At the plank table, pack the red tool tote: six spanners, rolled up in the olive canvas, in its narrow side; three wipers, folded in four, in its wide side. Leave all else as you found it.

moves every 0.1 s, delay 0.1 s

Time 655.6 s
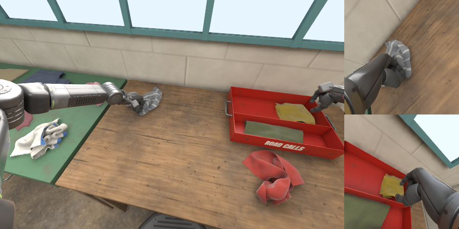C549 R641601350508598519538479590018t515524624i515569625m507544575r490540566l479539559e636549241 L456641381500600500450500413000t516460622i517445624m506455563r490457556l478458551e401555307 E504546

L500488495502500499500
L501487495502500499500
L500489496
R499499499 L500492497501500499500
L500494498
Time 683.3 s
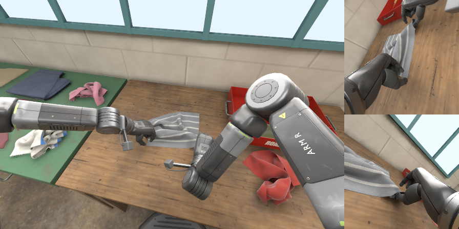C549 R532636331521579558527438574013t515527624i516566625m506544574r490541566l479539559e560557310 L473638332498600499415498447009t515471625i516436625m506456574r490460566l479461559e388552296 E504546

R498500505 L504498502501502499500t500504500i499496500
R498500504501500500500 L504499502t500502500i500498500
R498499504502500500500 L504499501500501500500t500503500i500497500
R499498504502500500500 L503499500500501500500
R500496503502500499500 L502498500
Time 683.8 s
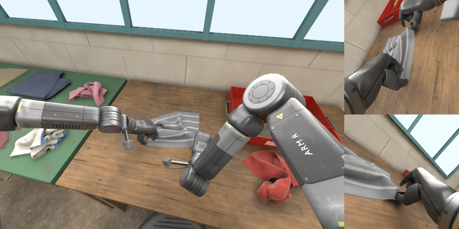C549 R531636334522577560526436572014t515526624i516567626m506544574r490540566l479539559e558557310 L475638333500600500414500449015t515474625i515432625m506456574r490460566l479461559e390552297 E504546

R500494501503500499500
R500494500
R500496500
R501497500501500500500
hold
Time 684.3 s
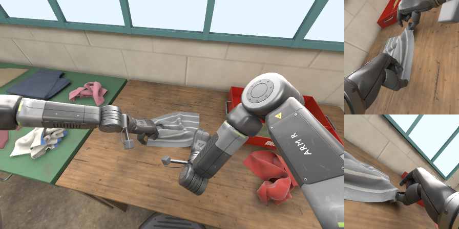C549 R530634335523575562526434570014t515526624i516567626m506544574r490540566l479539559e557556310 L476637333500600500414500450017t515476625i515431625m506456574r490460566l479461559e390552298 E504546

hold
hold
hold
R500499499499500500500t500501500i500499500 L502502500
R500500499497500501500t500503500i500497500 L504504501
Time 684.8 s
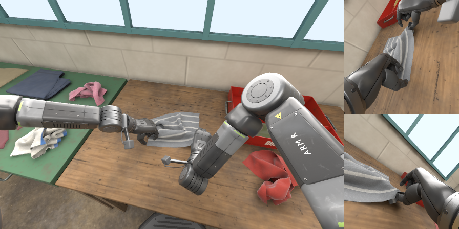C549 R530634335523575563526433570014t515526624i516567626m506544574r490540566l479539559e557556310 L476638333500600500414500449017t515476625i515431625m506456574r490460566l479461559e390552298 E504546

R501500500495500502500t500505499i500495499 L505506501
R502501500493500502500t500502500i500498500 L504507501
R502501499493500502500t500502499i500497499 L502506500
R501500499493500503500t501507499i501492498m500500498r500500498l500500498 L501504500t500497500i500503500
R500500499493500503500t500503500i500497500m500500501r500500501l500500501 L501502499t501493499i501505499m500500499
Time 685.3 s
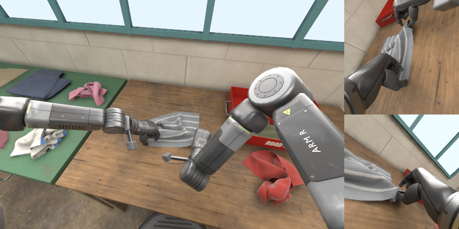C549 R530635335520581555528442577008t515530624i516563625m506544574r490540566l479539559e560553310 L477641334500600500414500450017t515476625i515431625m506456574r490460566l479461559e392554299 E504546

R500500499493500503500t499501501i499499501r500500501l500500501 Lt501485496i501512497m500500497r500500498l500499498
R501500499494500502500t499501501i499500501 Lt502478493i502518494m500500497r500500497l500500497
R501500499495500502500t500503499i500496499m501500500 Lt502481494i502517495m500500497r500500497
Rt501513496i502487496m500500497r500500497l500500498 Lm500500497r500500497l501500498
R500500498t500503500i500496500m500500499r500500499l501500500 Lt501492498m500500497r500500497l501499498
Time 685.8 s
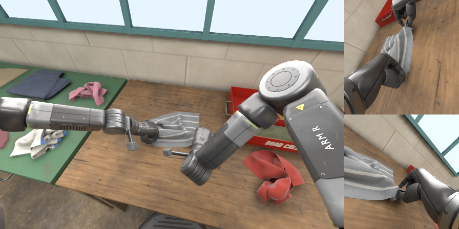C549 R530636334517588545530452582000t515535624i516557625m506544574r490540566l478539560e564550309 L477642334500600500414500450000t516457620i517447622m506457571r490460563l479461557e392555299 E504546

R500500497m500500501 Lt501491497i502509497m500500497r500500497l501499498
R500501497t500501500i500499500m500500501r500500501 Lt501490496i502510496m500500497r500500497l500500498
Rt501511497i502490496m500500498r500500498l500500498 Lt501489496i502511496m500500497r500500497l500500498
Rt502518493i503482492m500500497r500500497 Lm500500497l500500498
Rt502519493i504482492m500500497l501500497 Lt499505503i498496503m500500508r500500507l500501506
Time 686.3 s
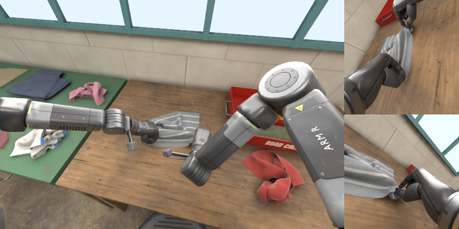C549 R530636334517588545530452582000t516539624i517554625m506544572r490540564l479539558e564550309 L477642334500600500414500450000t516457621i517447623m507456566r490460559l479460553e392555299 E504546

Rm500500497r500500497l501501497 Lt499505503
Rm500500497r500500497 Lt500505502i499495502
Rt504518493i504481492m500500497l500500498 Lt501493498i501505498m500500501r500499500l500499501
Rm500500497r500500497l500500498 L500500500t502484495i502513495m500500497r500500497l501500498
Rm500500497l500500498 Lt502481493i503516493l501500497
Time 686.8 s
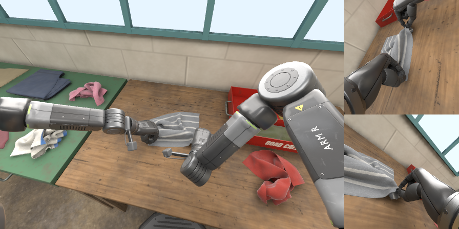C549 R530636334517588545530452582000t513539623i516553625m506544568r490540560l479540555e564550310 L477642334500600500414500450000t515458623i517447624m507457574r490460565l479461559e392555299 E504546

Rt504519492i504481491m500500497r500501497l500501498 Lm500500497r500500497l501500497
Rm500500497l500501498 Lt502486494i502513494m500500497r500500497l501500497
Lt502484493i502515493m500500497r500500497
Rm500501498r499501499l500501499 Li502516493m500500497r500500497l500500498
L501499499m500500497r500500497l500500498
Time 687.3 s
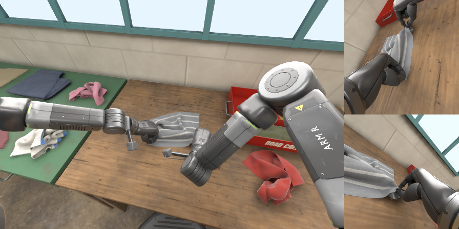C549 R530636334517588545530452582000t513539623i516553625m506544564r490541557l478541552e564550309 L477642334500600500414500450000t515456623i520448624m507456568r491460560l480461555e392555299 E504546

Rr500502499 Li497514493m500500497
Li495507496m500500497r499499498l500499498
Lt502512506i494489505m500500508r499499508l500500507
Lt504510506i496492505
Li498494504
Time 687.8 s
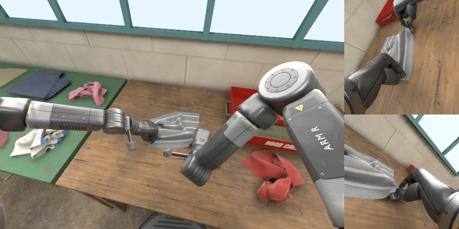C549 R530636334517588545530452582000t513539623i516553625m506545563r490543556l478542551e564550309 L477642334500600500414500449000t508450620i518453623m507457569r490460562l479461556e392555299 E504546

Lt507502501i499499500l500500501
Lt508493498i501508496m500500498r500500498l500500498
Lt509485494i503515492m500500497r500500497l501500497
Lt509486495m500500497r500500497
L501497499t509490497i502509496m500500497r500500497l501499497
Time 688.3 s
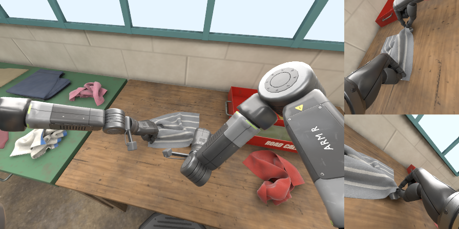C549 R530636334517588545530452582000t513539623i516553625m506545563r490543556l478542551e564550309 L477642334500600500414500450000t508449621i518457622m507456572r490460564l479461557e392555299 E504546

L501495499t509488496i502510495l500500498
L501493499t509492497i502507497
L501493499500499500500t507500500i500499500m500501501r500500502l500500502
L501495500500498499500t506514503i499487504m500500502l500500503
L501497500501496499500i500487504r500500502l500500503
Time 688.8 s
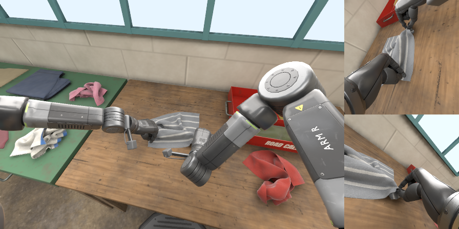C549 R530636334517588545530452582000t513539623i516553625m506545563r490543556l478542551e564550309 L477639334500600500414500449000t508449620i518456622m507456571r490460562l479461556e391554299 E504546

L502498499501496500500t505515503i499486503m500501503r500500502
L502498499500496500500i500487503r500500502l500500502
L502499499500496500500t503509501i499491501r500500502
L502499500500496500500i499496500
L502499500501496500500t501506501i498495500
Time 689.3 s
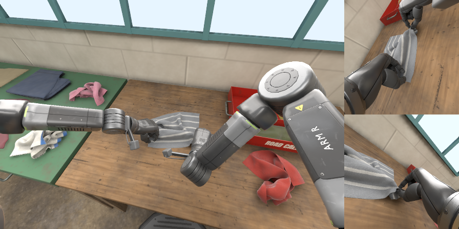C549 R530636334517588545530452582000t513539623i516553625m506545563r490543556l478542551e564550309 L477639334501600500418501443003t513466623i517440626m507457575r490460566l478461560e390556298 E504546

L502498500501496499500t501502501i499498500
L501499499500496500500t501506501i499494500
L502499499500496500500t501502500i499498500
L502501499501497499500t501505500i499495499
L501504499501498499500t501506500i499494499
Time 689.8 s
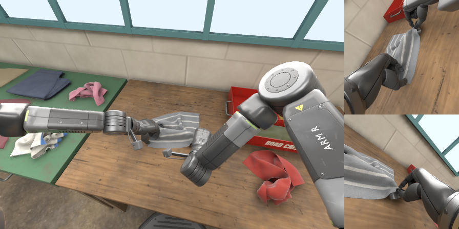C549 R530636334517588545530452582000t513539623i516553625m506545563r490543556l478542551e564550309 L478639334502600501422502437011t514472624i516434626m507457575r490460566l478461560e390559298 E504546

L501506499
L501506499t501501500i500499500
L501504499t500499500
L501503499t500495500e502499502
Lt501487498i501509498m500500497r500500498l501500498
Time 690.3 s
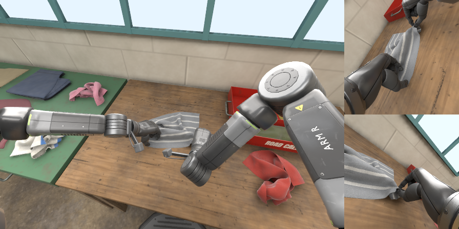C549 R530636334517588545530452582000t513539623i516553625m506545563r490543556l478542551e564550310 L478641335502600502423503436019t514477624i515430625m507457575r490460566l478461560e390562297 E504546

Lt502479495i502516496r500500497
Lt503478493i503518494m500500497r500500497l501500497
Lt502485495i502513496m500500497r500500497l501500497
Li501507498m500500497r500500497
L500498499m500500497r500500497l500500498
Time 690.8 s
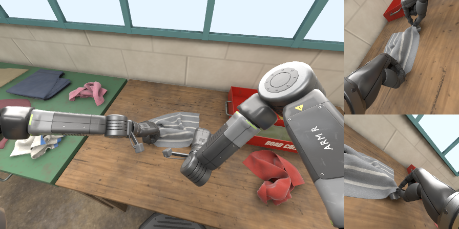C549 R530636334517588545530452582000t513539623i516553625m506545563r490543556l478542551e564550309 L478642335502600502423503436000t516457620i518446621m507456570r490460562l479461556e390561298 E504546

Lt501492498i501508498m500500497r500500497l500500498
Lt501491497m500500497l500500498
Lt501490497i501510497m500500497r500499497l500499498
L501499499t501489497i501511496m500500497l500499498
Lt501489496
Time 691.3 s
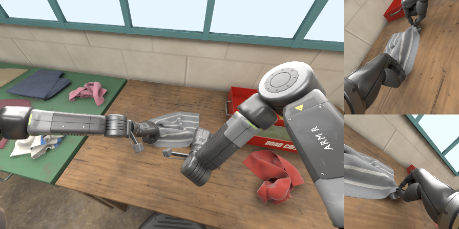C549 R530636334517588545530452582000t513539623i516553625m506545563r490543556l478542551e564550309 L478642335502600502423503436000t516457621i518447623m507456565r490460558l479460553e390561298 E504546

Lt499508503i498494503m499500509r500500509l500501507
Lt500502501i499498501r500500508
Lt501493498i501505498m500500505r500500504l500500503
Lt502486495i502511495m500500497r500500497l501499497
Lt502485494i502513494m500500497r500500497l501499497
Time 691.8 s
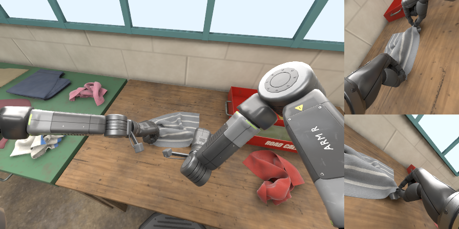C549 R530636334517588545530452582000t513539623i516553625m506545563r490543556l478542551e564550310 L478642335502600502423503436000t515457622i517447623m506457572r490460564l478460558e390561298 E504546

Lt502486494m500500497r500500497l501499498
Lm500500497r500500497l500500498
Ll500500498
Lm500500497r499499497l500500498
Lm500500497l500499498
Lm500500497l500499498
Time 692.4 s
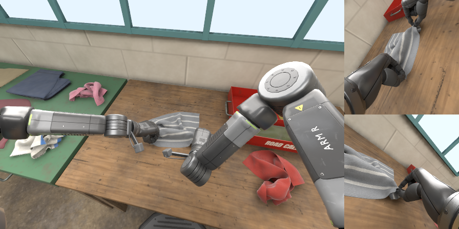C549 R530636334517588545530452582000t513539623i516553625m506545563r490543556l478542551e564550310 L478642335502600502423503436000t515456622i517447623m506456566r490459558l479460553e390561298 E504546

Lm500499498r500499498
Lm500499498l500499499
Lr500499499
Lr500498499
R501498498 L500498499
R501496498499499501500e508500499 L500496500500499500500
R501494498498499502500e515501498 L500492501499497499500
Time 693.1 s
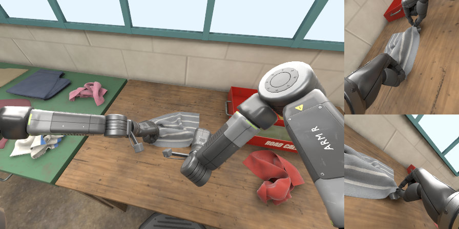C549 R530636334517588545530452582000t513539623i516553625m506545563r490543556l478542551e564550309 L478642335502600502423503436000t515456622i517447623m506455563r490457556l478458551e390561298 E504546

R503491497496499502500e519497497 L499488501499496498500
R503489497496498503500e520494496 L499485502498496498500t501506502i499493502m500500502r500501502l501501502
R503488497496498503500e522491496 L498484502498495498500t500502503i499497503m500501511r500503511l501503509
R503488497496498504500e522492495 L498484502498495498500m500501511r500503510
R504489497495498504500e523492494 L498485502498495498500t500498501i500503501
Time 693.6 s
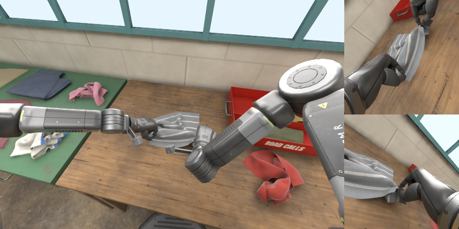C549 R530632332511591540530459586000t513539623i516553625m506545563r490543556l478542551e574548308 L477636336506600499429503430000t515459624i516442626m506457569r490459562l479460557e388558296 E504546

R503489497496498503500e520493494 L499485502499496498500i501507500
R502491498497498502500e515495495 L499488501499497498500t501492497i502509497m500500499l500500499
Re507496498 L500494500499498499500t502483494i503517493m500500497r500500497l500500497
Lt501489496i502510496l501500497
R501499499 Lt501498500i499500500m500500497r500500497l501500497
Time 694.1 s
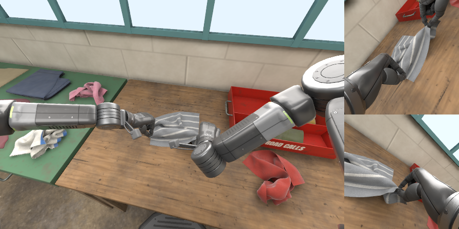C549 R531627332506594535529465589000t513539623i516553625m506545563r490543556l478542551e582544305 L476630337509600497433504426000t514459625i517450625m506456572r490460564l479461558e386555295 E504546

Lt501497499i501501500r500499498l500499498
Lt501495498i501506498
Li501506498m500500499
hold
R500498499 L500499499
R500496499499499501500 L499498498m500500499r500500499
R500492499498499502500 L498497497501501499500t500496498
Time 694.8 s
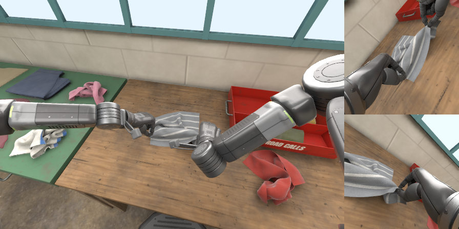C549 R531627331506594535529465589000t513539623i516553625m506545563r490543556l478542551e582544305 L476630337509600497433504426000t515458624i517447626m506456569r490459562l478460555e386555295 E504546

R499487499497499503500 L495495496503501498500t501499499i501502499m500500501r500500501l500500501
R498482499496498504500 L493494495503502497500t500503500i500497500m500500504r500501503l500500502
R498478498495497505500 L491493494504502496500t500508500i499492500m500500505r500501505l500500503
R499475499494497506500 L491493494504503496500t500506500i499494500m500500504r500501503l500500502
R498475499494497506500 L491494493504503496500t500507500i499493500r500500502
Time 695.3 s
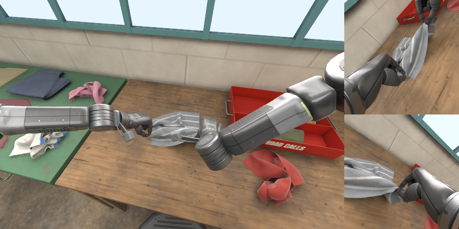C549 R530620331500596529528472592000t513539623i516553625m506545563r490543556l478542551e587537302 L473628335513599501431510428000t514462624i517445626m506456572r490460564l478460557e382556289 E504546

R497476499494497506500 L492494494504502496500l501501501
R495477499494497505500 L492496494504502496500t500505500i499495500
R493477499495497505500 L494498494504502496500i499496500
R491478500496497505500 L496500494503502497500t500503500i499496500
R491480500496498505500 L497501495503502497500t501503500i500496500
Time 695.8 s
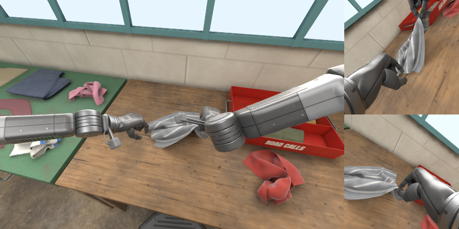C549 R527608331489598519525484596000t513539623i516553625m506545563r490543556l478542551e596528295 L469626333520598507429520432008t514470624i515436626m506456574r490460566l479461559e376556281 E504546

R491480500496498505500 L498501496504502496500t501503500i500497500
R490480500495498505500 L498502496504502496500t501504500i500496500
R490480500496498505500 L498502495503502496500t500503500
R490481500496498504500e500487494 L498502495503502496500t500503500i500497500
R492483500496499504500 L498502496503502497500
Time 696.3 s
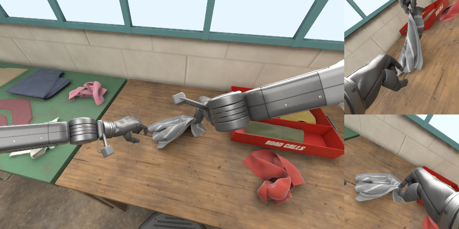C549 R521598331480597511522494597000t513539623i516553625m506545563r490543556l478542551e598523292 L468627331527595512429529436016t515475624i515431626m506456574r490460566l479461559e373559276 E504546

R493485500497499503500 L498501497503502498500i500498500
R496489500498499503500 L499501498502501498500
R498494500 L501500498
R499497500
hold
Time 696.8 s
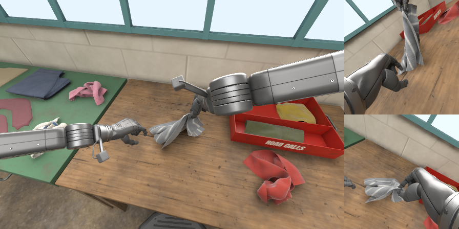C549 R517592331475597506521500598000t513539623i516553625m506545563r490543556l478542551e598519290 L467628330532594515428534439019t515476624i515429626m506456574r490460566l479461559e372561273 E504546

hold
hold
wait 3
L501499499500499500500
L502499497499496499500
L503500495498493498500
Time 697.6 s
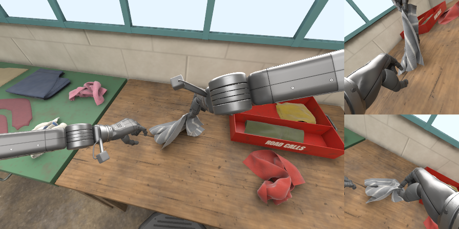C549 R517592331474597506520500598000t513539623i516553625m506545563r490543556l478542551e598519290 L467628330532594516429534438019t515476624i515428626m506456574r490460566l479461559e372561273 E504546

L504500494498490497500
L504500493497487497500
L505500492497485496500
L506500492497484496500
L507500492496484496500
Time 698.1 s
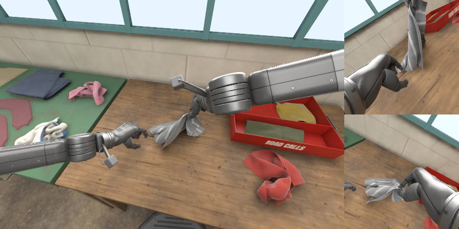C549 R517592331474597506520500598000t513539623i516553625m506545563r490543556l478542551e598519290 L469628326534593518446534423019t515476624i515428626m506456574r490460566l479461559e371569269 E504546

L507500492496484496500t500496499i500504499m500500499r500500499
L507500492496484496500t500500501i500501500m499500500r499500500
L506500491496484496500t500497500i500503500
L506500491497484496500t500501501i500499501m500500501
L506500492497484496500t500501500
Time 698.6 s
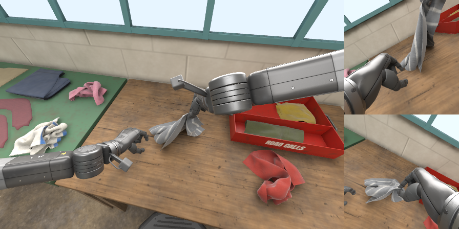C549 R517592331474597506520500598000t513539623i516553625m506545563r490543556l478542551e598519290 L472629322535591521474531409016t515474624i515431625m506456574r490460566l479461559e373577269 E504546

L506500492496484495500e512518507
L507501492497484495500e513519509
L508503492498484495500
L510504493499485495500
L511505495500485495500
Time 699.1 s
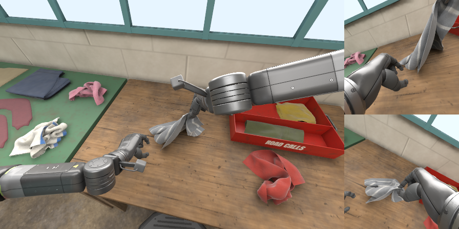C549 R517592331474597506520500598000t513539623i516553625m506545563r490543556l478542551e598519290 L475630319536589527504527404018t515476624i515429626m506456574r490460566l479461559e379588272 E504546

L511506496501485495500
L512507496502484494500t500499500
L513507495503484493500
L513507495503485494500
L512506496502485494500i500501500e529526499
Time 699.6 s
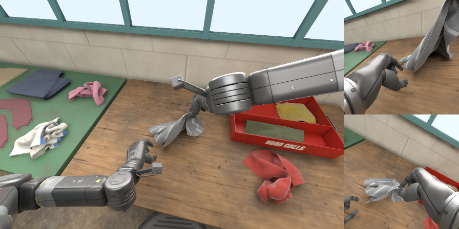C549 R517592331474597506520500598000t513539623i516553625m506545563r490543556l478542551e598519290 L481633317537584540533528410017t515475624i515429626m506456574r490460566l479461559e392605273 E504546

L512506497502486494500
L511506499502488495500
L509505501501491496500
L507503504501494498500
L505502506501497499500
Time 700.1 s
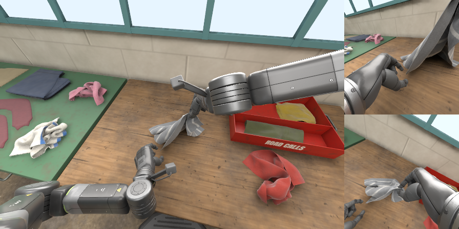C549 R517592331474597506520500598000t513539623i516553625m506545563r490543556l478542551e598519290 L486636317535580549554526420016t515475624i516430626m506456574r490460566l479461559e405616271 E504546

L503501507
L502500507
L502500505
L501500503500500500500
hold
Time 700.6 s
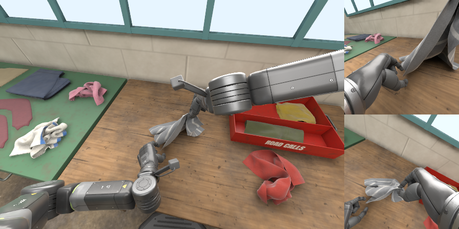C549 R517592331474597506520500598000t513539623i516553625m506545563r490543556l478542551e598519290 L488637320535579550556526421016t515475624i516430626m506456574r490460566l479461559e408617272 E504546

L500499500
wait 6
L500500502t500499500i499501500
L501500504t500498500i499502500
L502500507t500495499i500506498m500500499
L503500508t500498500i500504499m500500499e503498507
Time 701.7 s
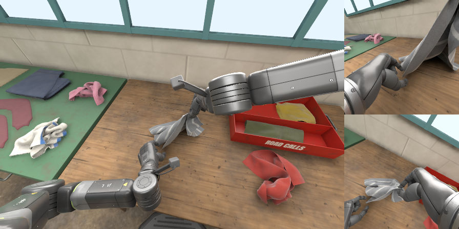C549 R517592331474597506520500598000t513539623i516553625m506545563r490543556l478542551e598519290 L488637322535579550556526421015t515474624i515431626m506456574r490460566l479461559e408617272 E504546

L503500507t500498499i500504499
L502500505t501492498i502509498m500500498r500499498l500500499
Lt502484495i503516495m500500497r501500497l500500497
L500499501t502483495i503517494m500500497l501500497
Lt499506502i498493502m500500502r500500502l500500502
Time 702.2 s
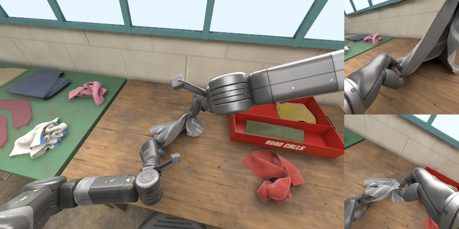C549 R517592331474597506520500598000t513539623i516553625m506545563r490543556l478542551e598519290 L489637324534579550556526421000t517461621i517446622m506456571r490460564l479461557e409617275 E504546

Lt499502501i499497501m500500502r500499501l500500502
Lt500494498i500506498m500500499r500499498l500499499
Lt501484494i502516494m500500497r500500497
L500499500t499505503i499493503m500500502r500500502l500500502
Lt499503502i499494502l500501503
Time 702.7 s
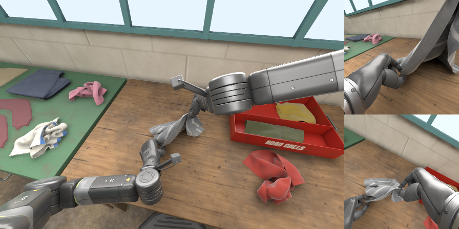C549 R517592331474597506520500598000t513539623i516553625m506545563r490543556l478542551e598519290 L489637325535579550556526421000t516461622i517446622m507457570r490460563l479460557e409617275 E504546

Lt500494499i500503499m500500501r499500500l501500500
Lt500501501i500499501m500500501r500500501l500500501
Lt500500501i500498501
Lt500495499i500504499m500500499r500500499l500500499
Lt500501500i500499500m500500501r500500501l501500500
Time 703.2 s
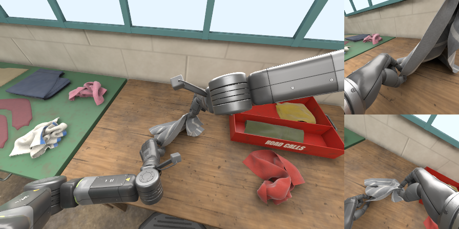C549 R517592331474597506520500598000t513539623i516553625m506545563r490543556l478542551e598519290 L489637325535579550556526421000t515462624i516441625m507457574r490460566l478461560e409616275 E504546

Lt500495498i500504499m500500499r500500499l501500499
Lt501489496i502510497m500500497r500500497l500500498
Lt502482493i503517493r500500497l500500497
Lm500500497r500500497
Lm500500497r500500497l501499498
